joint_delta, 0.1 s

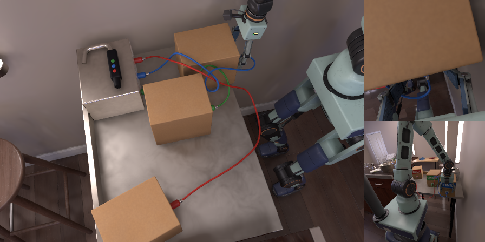R joints 16 13 -32 135 34 29 -74, 317 -233 944, 21 0 -98, -3 -100 0, 90. Torso joints 370. Base. Camera 638 401 1853, -7 -42 -90, -97 25 -4

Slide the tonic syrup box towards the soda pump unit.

R490528513465513503521499 B499500500
